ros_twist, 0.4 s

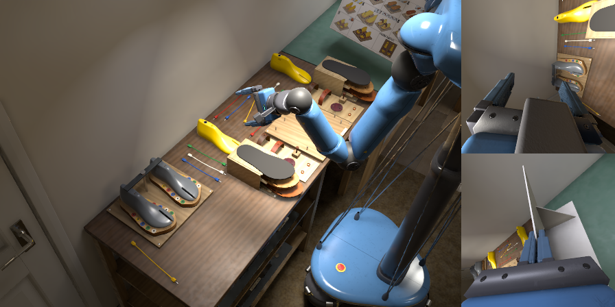R 481 -735 1215, 77 16 -61, -22 -84 -50, 7. L 496 409 1286, 82 0 -57, -55 26 -79, 94. Base. Camera -114 1316 2285, 40 -54 -75, -80 -60 0

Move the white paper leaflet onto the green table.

right_twist: {linear: {x: -0.011, y: -0.004, z: -0.154}, angular: {x: 0.02, y: -0.01, z: -0.02}}
right_gripper: {position: 0.004}
left_twist: {linear: {x: 0.000, y: 0.000, z: 0.000}, angular: {x: 0.00, y: 0.00, z: 0.00}}
left_gripper: {position: 0.094}
cmd_vel: {linear: {x: 0.000, y: 0.000}, angular: {z: 0.000}}
